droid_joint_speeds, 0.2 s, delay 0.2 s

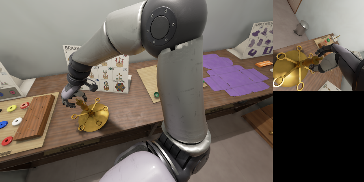R joints 152 3 30 102 26 -42 -84, 423 83 188, 0 0 -100, 0 100 0, 38, tips 13 14 105, 20 64 105, 5 65 105, -8 34 54. Torso joints 693. Base. Head -31 54. Camera 113 -39 557, 51 -30 -81, -51 -86 0

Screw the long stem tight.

[-0.51, -0.22, 0.30, -0.83, -0.55, -1.13, -0.86, 0.71, 0.000, 0.008, 0.004, 0.000, -0.013, 0.001, 0.000, 0.006, 0.003, 0.000, 0.000, 0.000, 0.000, 0.000, 0.000, 0.00, 0.00, 0.00]
